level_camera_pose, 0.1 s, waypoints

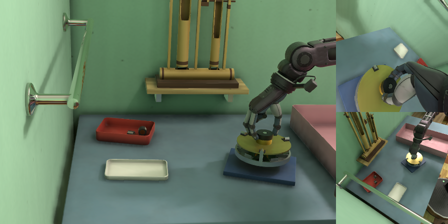R 256 475 1122, 14 99 2, -98 14 -13, 35, tips 13 16 104, 20 63 105, 6 64 105, -8 34 48, -18 34 43. Base. Camera 1373, 1 36 93, 100 -4 0
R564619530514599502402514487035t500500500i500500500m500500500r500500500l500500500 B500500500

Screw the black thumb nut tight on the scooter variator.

R564619531510599489430515570021t501519496i499492499m499489497r499501499l500500499
